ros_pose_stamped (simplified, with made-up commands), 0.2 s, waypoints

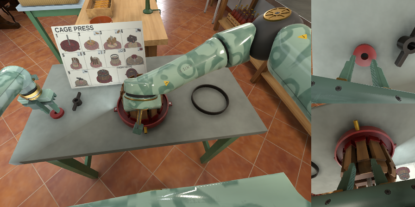R 423 -3 149, 42 1 -91, 0 100 1, 35. L 533 416 41, 1 0 -100, 0 -100 0, 35. Base. Camera 122 -9 591, 57 -8 -82, -13 -99 0
right_pose: {position: {x: 0.4229, y: -0.0025, z: 0.1489}, orientation: {x: 0.003, y: 0.977, z: 0.005, w: 0.214}}
right_gripper: {position: 0.0351}
left_pose: {position: {x: 0.5330, y: 0.4157, z: 0.0412}, orientation: {x: -1.000, y: 0.000, z: -0.005, w: 0.001}}
left_gripper: {position: 0.0348}
base: {forward: 0.0000, left: 0.0000, turn_left: 0.000}

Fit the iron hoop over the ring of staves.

right_pose: {position: {x: 0.4207, y: -0.0232, z: 0.1727}, orientation: {x: 0.032, y: 0.981, z: 0.009, w: 0.191}}
left_pose: {position: {x: 0.5330, y: 0.4156, z: 0.0413}, orientation: {x: -1.000, y: 0.000, z: -0.005, w: 0.001}}
base: {forward: 0.0000, left: -0.0002, turn_left: 0.000}
